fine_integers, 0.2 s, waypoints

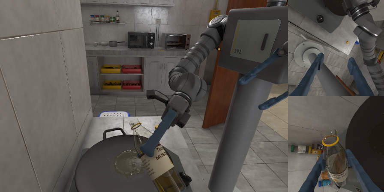R 671 210 277, 79 44 -42, -14 -54 -83, 52. L 355 229 401, 12 -55 -83, 7 -83 56, 70. Camera 810 494 569, -37 -83 -41, -92 39 3
67117,21037,27733,-20252,6729,-9189,5242,35476,22896,40150,25467,1388,1313,6964

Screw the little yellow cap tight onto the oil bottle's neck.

66687,19905,29235,-21132,4930,-10200,4698,35467,22888,40155,25471,1387,1315,6964
